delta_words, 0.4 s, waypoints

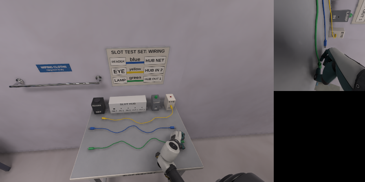R 294 704 358, 77 64 6, -7 0 100, 14, tips 17 26 106, 17 67 108, 7 44 74, -10 40 66, -21 39 59. Base. Camera 706, 0 62 78, 100 0 0

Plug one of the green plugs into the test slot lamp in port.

R down 2 away 1 tipaway 0 close 7t501505500i501495500m500500500r500500500l500500500 B500500500
